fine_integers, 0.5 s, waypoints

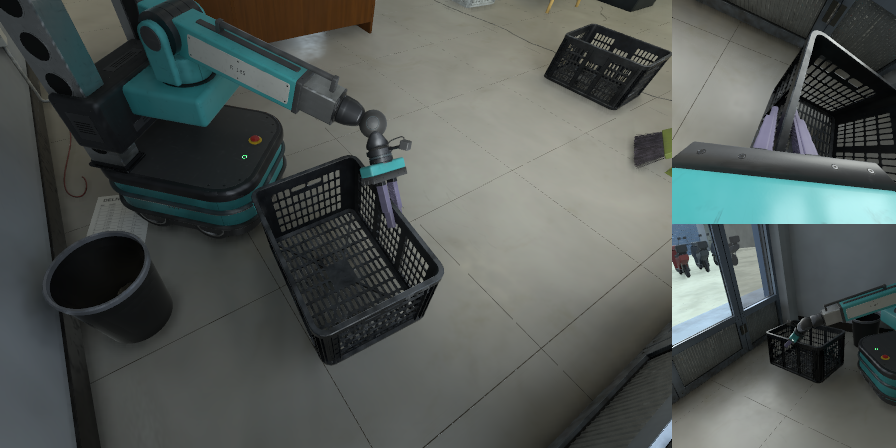R 736 -244 323, 42 -56 -72, -63 -74 21, 23. Camera 676 -866 1032, -10 62 -78, 97 22 5
73644,-24396,32255,24401,-7829,8474,2280

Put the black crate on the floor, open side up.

65633,-43045,31875,24240,-6921,7837,0
